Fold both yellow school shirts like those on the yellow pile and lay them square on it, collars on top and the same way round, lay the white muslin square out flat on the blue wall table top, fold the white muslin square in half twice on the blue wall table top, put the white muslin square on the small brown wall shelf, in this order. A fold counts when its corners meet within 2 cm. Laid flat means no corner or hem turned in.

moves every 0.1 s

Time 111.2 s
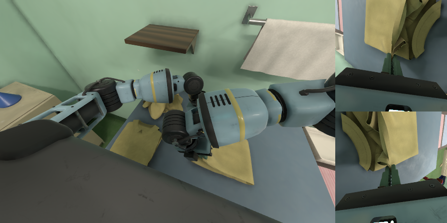C551 R540612282555583491579445472004e580532279 L553610318548583472421555528003e452568320 E520552

R494515501499500496500 L494516502499500496500
R495514501499500497500 L495514502499500496500
R496514501499500497500 L495515501498500496500
R496513502499500496500 L496513501498500496500
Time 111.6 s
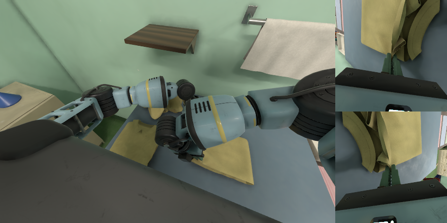C551 R538618283559580489575440473004e573536281 L551617319553579470425560527003e447574318 E520552

R497512501499500496500 L496512501499499497500
R498510500498500497500 L498510501499499496500
R499509500498500497500 L499509500499500496500
L500506500
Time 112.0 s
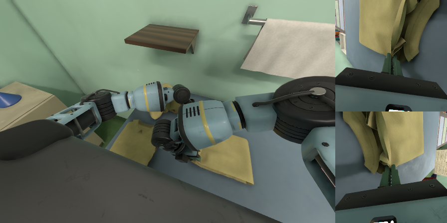C551 R538622283563576487572436475004e568541281 L550621319557576469428564525003e444578317 E520552

L500502500
R500500500
hold
L500501500
R499503500 L499503500
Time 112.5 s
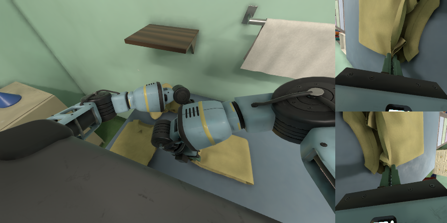C551 R538623283563576487572436475004e568541281 L550622319557576469428564525003e444579316 E520552

R497506500 L499506500
R497506500 L498506501
R497504501500500500510 L498504501500500500510
R498502501500500500506 L499502500500500500506
